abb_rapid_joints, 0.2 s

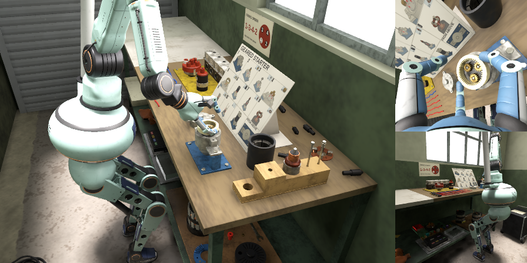R joints 71 20 128 76 59 34, 279 -313 931, 71 19 -67, -65 -18 -74, 72, tips 0 -38 146, 42 22 146, -41 21 146. Torso joints 216. Base. Camera -45 -1213 1509, 25 80 -55, 96 -29 0
MoveAbsJ [70.6,20.5,127.7,76.4,59.4,34.1], vmax, fine, tool0;
g_MoveTo 72.2;
Set_thumb [0.0,-38.3,145.7];
Set_index [42.4,21.7,146.4];
Set_middle [-41.5,20.8,146.3];
Set_torso [215.9];
Set_base [0.0,0.0,0.0];

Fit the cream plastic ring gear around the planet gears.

MoveAbsJ [70.4,21.6,127.8,77.3,59.0,32.7], vmax, fine, tool0;
g_MoveTo 57.6;
Set_thumb [0.0,-38.6,145.6];
Set_index [34.5,20.0,145.8];
Set_middle [-33.0,19.0,145.3];
Set_base [-0.1,0.1,0.0];
